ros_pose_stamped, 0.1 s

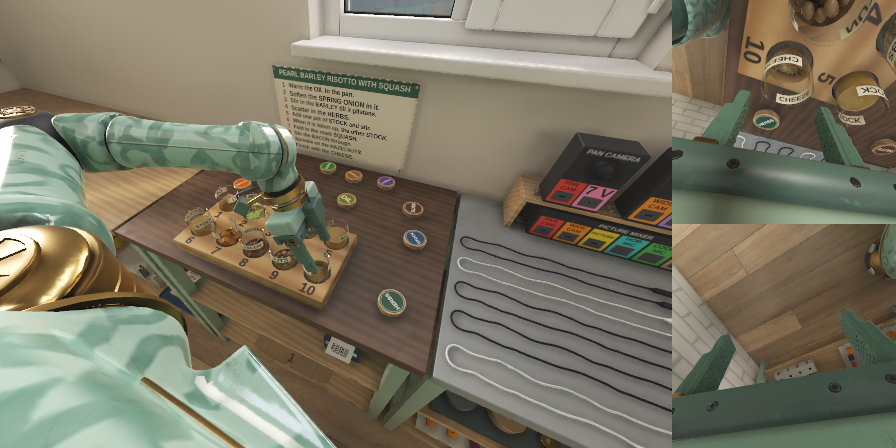R 29 -605 729, 0 -1 -100, -1 100 -1, 110. L 364 275 936, 14 -31 -94, 91 41 0, 68. Base. Head 40 45. Camera 154 52 1311, 54 45 -71, 64 -77 0
right_pose: {position: {x: 0.0286, y: -0.6050, z: 0.7287}, orientation: {x: -0.005, y: 1.000, z: -0.005, w: 0.002}}
right_gripper: {position: 0.1100}
left_pose: {position: {x: 0.3644, y: 0.2754, z: 0.9360}, orientation: {x: 0.537, y: 0.826, z: -0.093, w: 0.144}}
left_gripper: {position: 0.0683}
base: {forward: 0.0000, left: 0.0000, turn_left: 0.000}
head: {pan: 0.699, tilt: 0.787}

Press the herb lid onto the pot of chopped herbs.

right_pose: {position: {x: 0.0287, y: -0.6051, z: 0.7284}, orientation: {x: -0.005, y: 1.000, z: -0.005, w: 0.002}}
left_pose: {position: {x: 0.3695, y: 0.2685, z: 0.9678}, orientation: {x: 0.476, y: 0.867, z: -0.071, w: 0.131}}
left_gripper: {position: 0.0723}
base: {forward: 0.0000, left: 0.0001, turn_left: 0.000}
